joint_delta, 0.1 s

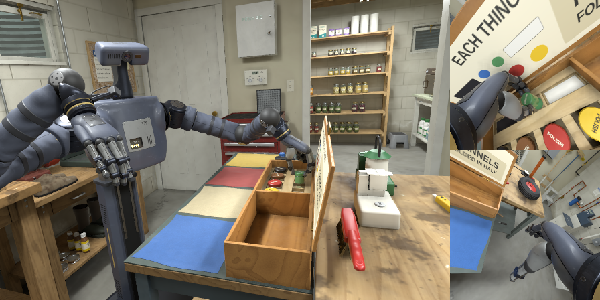R joints 65 65 -28 122 -108 104 -138, 469 -318 247, 0 0 -100, 100 0 0, 96, tips 15 -12 123, 21 106 124, 4 106 125, -13 107 122, -28 104 102. L joints 59 41 -46 94 36 -91 53, 637 287 89, 0 0 -100, -94 -35 0, 27, tips 15 -25 124, 23 -67 125, 6 -67 125, -10 -43 56, -22 -42 51. Torso joints 672. Base. Camera 1039 -618 432, -61 75 -25, 78 62 -7

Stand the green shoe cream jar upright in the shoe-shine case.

L495500499499497505502485t500487497i499505499m500507498r500500500l500500500 B500500500
